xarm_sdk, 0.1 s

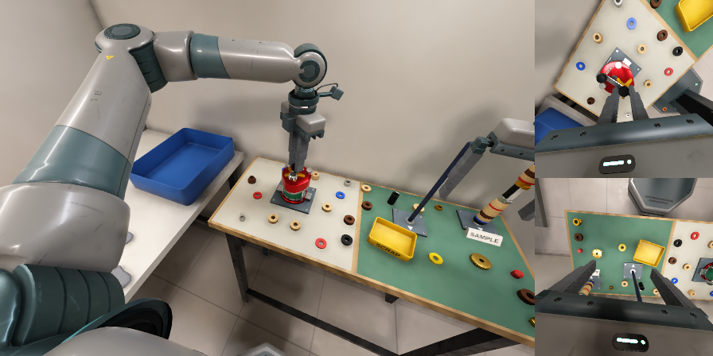R 586 -248 992, 0 0 -100, 0 100 0, 128. L 585 167 948, 0 0 -100, -62 -79 0, 23. Base. Camera 131 36 1319, 66 33 -68, 44 -90 0
right.set_servo_cartesian([585.6, -247.5, 992.2, 179.9, -0.1, 180.0])
right.set_gripper_position(850)
left.set_servo_cartesian([584.5, 167.1, 947.5, -180.0, -0.2, -38.1])
left.set_gripper_position(155)
base.move(0.0, 0.0, 0.0)

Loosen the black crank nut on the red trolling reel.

right.set_servo_cartesian([585.4, -247.2, 992.7, 180.0, -0.1, 180.0])
left.set_servo_cartesian([584.3, 167.3, 947.6, -180.0, -0.1, -1.1])
left.set_gripper_position(3)
base.move(0.0, -0.1, 0.0)
